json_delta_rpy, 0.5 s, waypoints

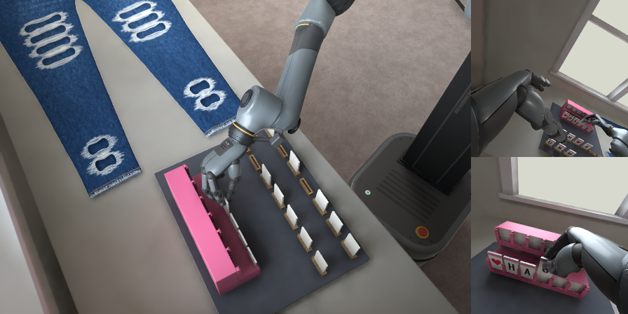R 716 -290 121, 34 37 -87, 90 -40 18, 0, tips 17 39 124, 24 54 125, 6 54 125, -14 43 56. L 528 151 398, 23 -85 -47, -96 -26 0, 96, tips 17 13 122, 29 -106 124, 6 -107 125, -18 -107 121. Camera 951 14 946, -34 -37 -86, -69 72 -4

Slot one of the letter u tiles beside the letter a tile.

{"right": {"position": {"x": 1.0, "y": 3.1, "z": -4.3}, "rotation": {"roll": -2.3, "pitch": -1.1, "yaw": -0.5}, "thumb": {"thumb_x": 2.0, "thumb_y": 13.6, "thumb_z": -4.9}, "index": {"index_x": -1.0, "index_y": -8.0, "index_z": -3.5}, "middle": {"middle_x": 0.0, "middle_y": -6.0, "middle_z": -2.7}, "ring": {"ring_x": 0.1, "ring_y": 0.0, "ring_z": -0.1}}, "left": {"position": {"x": -0.1, "y": 0.1, "z": 0.1}}}
